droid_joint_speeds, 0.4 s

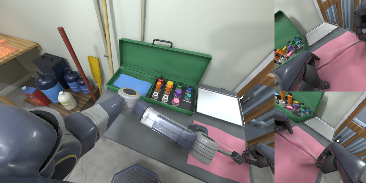R joints 89 15 -44 113 43 -98 -30, 366 -366 36, -1 16 -99, 100 8 0, 0, tips 14 37 124, 17 52 125, 7 44 67, -10 42 59, -22 41 53. L joints -13 60 -89 89 23 -87 100, 368 -179 14, -2 -16 -99, -100 9 1, 58, tips 16 2 125, 15 -98 126, 6 -44 68, -10 -41 60, -21 -40 54. Torso joints 611. Base. Head 22 50. Camera 103 28 588, 59 24 -77, 38 -93 0

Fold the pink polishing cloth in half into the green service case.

[0.00, -0.01, 0.00, 0.01, 0.00, 0.00, 0.00, 1.00, 0.000, 0.000, 0.000, 0.000, 0.000, 0.000, 0.000, 0.000, 0.000, 0.000, 0.000, 0.000, 0.000, 0.000, 0.000, 0.01, 0.02, 0.02, 0.04, 0.00, -0.04, -0.01, 0.37, 0.000, 0.007, -0.001, 0.000, -0.006, 0.000, 0.000, 0.000, 0.006, 0.000, 0.000, 0.005, 0.000, 0.000, 0.005, 0.000, 0.000, 0.000, 0.000, 0.00, 0.00]
